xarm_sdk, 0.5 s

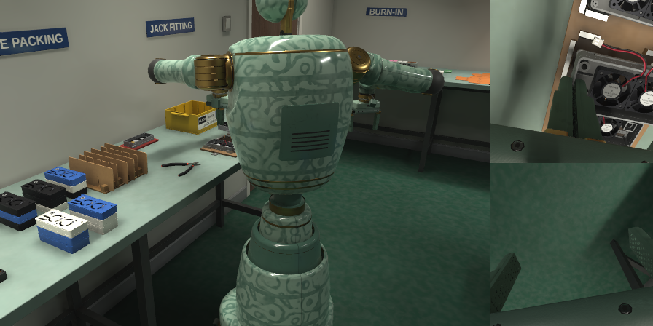R 325 -473 65, 0 0 -100, 0 100 0, 110. L 495 124 86, 0 0 -100, -69 -73 0, 1. Base. Camera -1173 489 607, 89 -25 -38, -27 -96 0
right.set_servo_cartesian([324.5, -473.5, 65.1, -179.8, -0.2, 179.9])
right.set_gripper_position(850)
left.set_servo_cartesian([494.6, 123.7, 86.3, 180.0, -0.1, -43.4])
left.set_gripper_position(11)
base.move(0.0, 0.0, 0.0)

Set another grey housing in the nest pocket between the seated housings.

right.set_servo_cartesian([324.4, -473.3, 65.3, -179.8, -0.2, 179.9])
left.set_servo_cartesian([493.6, 122.3, 78.0, 179.9, -0.6, -45.1])
left.set_gripper_position(0)
